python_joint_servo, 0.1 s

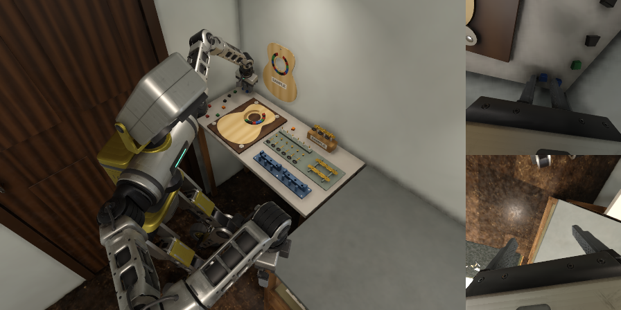R joints 106 45 -90 103 -76 99 -121, 428 -182 221, 0 0 -100, 0 100 0, 110. L joints 35 113 -94 74 -63 39 -157, 87 753 15, -7 25 -97, -92 36 15, 28. Torso joints 355. Base. Camera 476 -446 950, -26 60 -76, 95 31 -8
right.servo_j([1.856, 0.779, -1.570, 1.796, -1.326, 1.719, -2.106])
right.gripper.move(0.110)
left.servo_j([0.618, 1.973, -1.634, 1.291, -1.095, 0.684, -2.746])
left.gripper.move(0.028)
torso.move(0.355)
base.move(0.000, 0.000, 0.000)

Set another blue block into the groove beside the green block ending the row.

left.servo_j([0.623, 1.957, -1.650, 1.277, -1.087, 0.673, -2.751])
